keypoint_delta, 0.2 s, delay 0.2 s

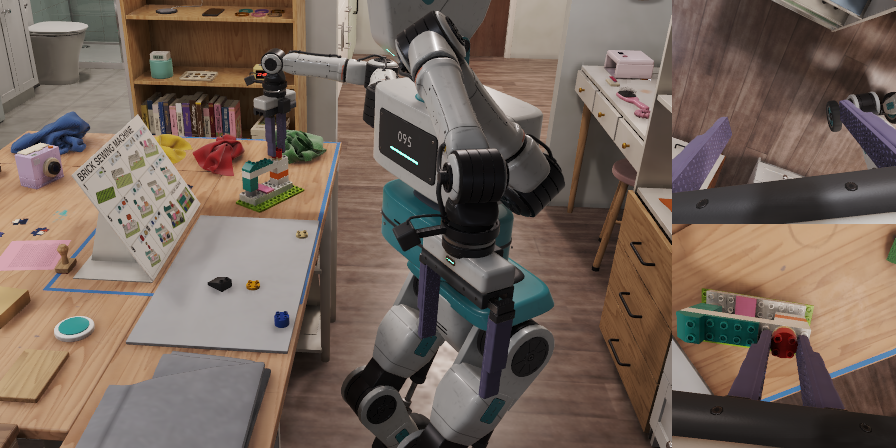R -169 731 1910, -1 100 1, 61 0 79, 30. L 163 575 747, 0 100 0, -45 0 89, 128. Base. Camera 861, 0 45 89, 100 -1 0

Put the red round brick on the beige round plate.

R500499500491499488509499512 L500499500499500500499500500 B500500500
